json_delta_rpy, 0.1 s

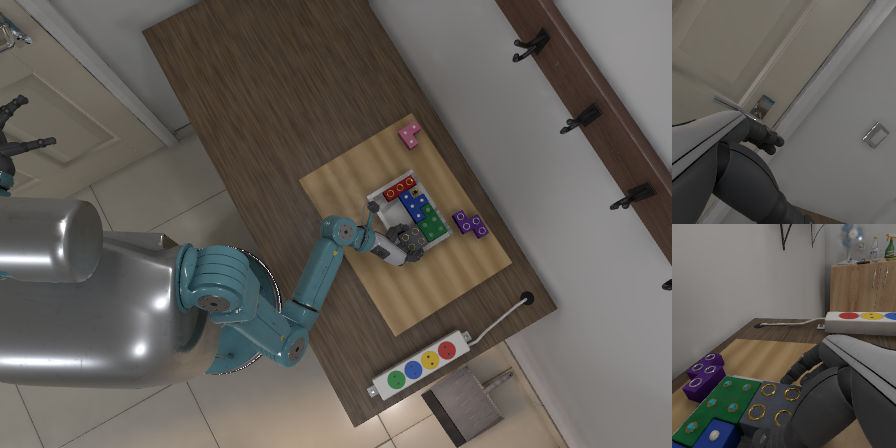R 188 -632 48, 41 -62 -66, -84 -55 0, 36, tips 15 11 124, 15 81 125, 7 45 63. L 401 237 256, 64 -76 -13, -77 -63 -7, 96, tips 15 12 123, 21 -106 124, 4 -106 125. Camera 4 -452 1371, 16 1 -99, 3 -100 -1

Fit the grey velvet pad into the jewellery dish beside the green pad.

{"right": {"position": {"x": -0.1, "y": -0.1, "z": 4.1}, "grip": 0.40, "thumb": {"thumb_x": -0.2, "thumb_y": -2.1, "thumb_z": 0.0}}}
